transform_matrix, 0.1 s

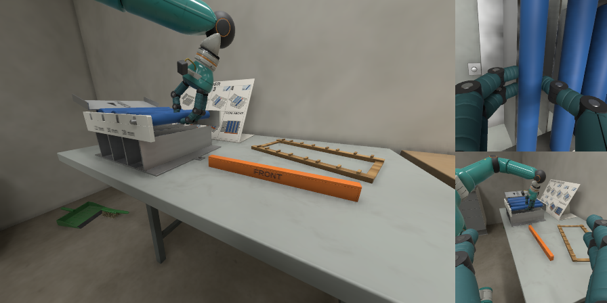R 329 -207 1064, 26 96 -7, 97 -26 4, 126, tips 0 -75 146, 12 74 147, -12 74 147. L 466 417 884, -24 44 -87, -8 88 47, 20, tips 0 18 144, 12 -20 146, -12 -19 146. Base. Head 34 17. Camera 168 53 918, 79 54 -30, 56 -83 0
right matrix: -0.018 0.965 0.261 0.329 0.077 -0.258 0.963 -0.207 0.997 0.038 -0.070 1.064; gripper: 0.126; thumb: 0.000 -0.075 0.146; index: 0.012 0.074 0.147; middle: -0.012 0.074 0.147
left matrix: -0.967 -0.083 -0.239 0.466 -0.183 0.881 0.436 0.417 0.174 0.466 -0.867 0.884; gripper: 0.020; thumb: 0.000 0.018 0.144; index: 0.012 -0.020 0.146; middle: -0.012 -0.019 0.146
base: 0.000 0.000 0.000
head: 0.598 0.305

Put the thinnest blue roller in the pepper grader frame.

left matrix: -0.968 -0.083 -0.238 0.472 -0.183 0.881 0.436 0.417 0.174 0.466 -0.868 0.884; gripper: 0.006; thumb: 0.000 -0.016 0.125; index: 0.012 0.011 0.132; middle: -0.012 0.011 0.131
